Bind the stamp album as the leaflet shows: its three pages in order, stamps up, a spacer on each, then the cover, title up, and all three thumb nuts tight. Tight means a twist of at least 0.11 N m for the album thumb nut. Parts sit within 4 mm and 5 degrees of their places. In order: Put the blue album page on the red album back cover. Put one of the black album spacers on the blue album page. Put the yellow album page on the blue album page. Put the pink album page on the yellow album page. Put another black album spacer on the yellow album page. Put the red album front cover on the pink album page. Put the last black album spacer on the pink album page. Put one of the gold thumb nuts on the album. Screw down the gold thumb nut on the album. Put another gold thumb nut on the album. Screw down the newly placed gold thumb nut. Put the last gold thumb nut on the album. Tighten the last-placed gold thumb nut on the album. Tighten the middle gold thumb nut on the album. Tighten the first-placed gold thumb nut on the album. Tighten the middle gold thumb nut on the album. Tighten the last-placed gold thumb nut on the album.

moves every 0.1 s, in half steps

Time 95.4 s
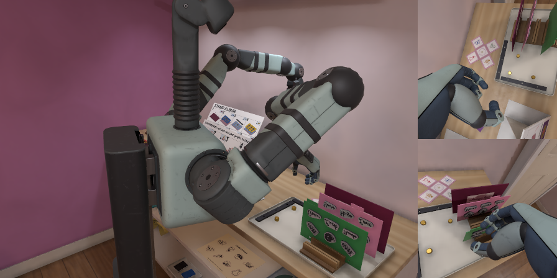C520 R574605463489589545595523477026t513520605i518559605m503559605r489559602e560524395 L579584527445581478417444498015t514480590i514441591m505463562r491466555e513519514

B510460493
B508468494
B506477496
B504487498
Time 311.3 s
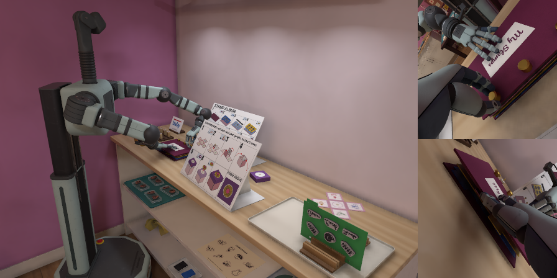C520 R434669651513598515564480574041t558574573i529623578m505632582r481624578e435603559 L474658667500600500573500568020t510475605i517442606m504442607r492466556e434583678

L496500495500406500500t502507500i502496500m501497499
Rt495504498 L495500494500404500500i502500500m501499499
L496498495500400500500t501500500m501501499
L499496498499396498500
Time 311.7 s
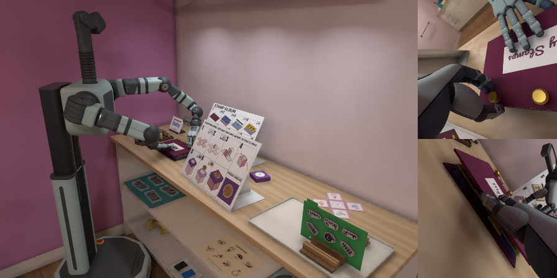C520 R434669651513598515564480574041t558574573i529623578m505632582r481624578e435603559 L474658667499600501512499599030t512482605i520439606m505439605r492466556e435567677

L498498501499394498500
L497500500500396500500
L499502498500400500500
Rm502488512 L499500496502402499500
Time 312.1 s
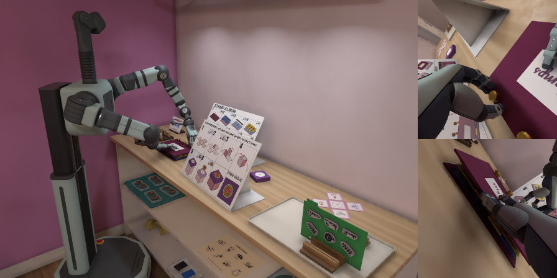C520 R434669651514598515564480574041t558574573i528623578m504632582r481624578e435603559 L474658667499600500440500580029t512481604i520440605m505440605r492466556e433552674

Ri501499501 L499500496502406499500
L498498497502410499500
L499498498500414500500
Rm502489513 L500498497500418500500e501478462
